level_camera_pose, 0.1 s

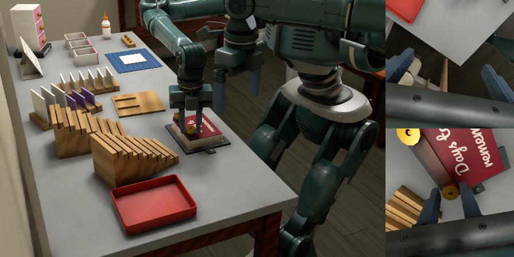R -5 604 1036, 0 100 1, 100 0 10, 31. L 98 424 851, 0 100 -1, 67 1 74, 110. Base. Camera 1464, 0 51 86, 100 0 0
R499651509500600501600500510031 L524606463500600499567501574110 B500500500

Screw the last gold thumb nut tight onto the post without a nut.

R499651509499600501599501514031
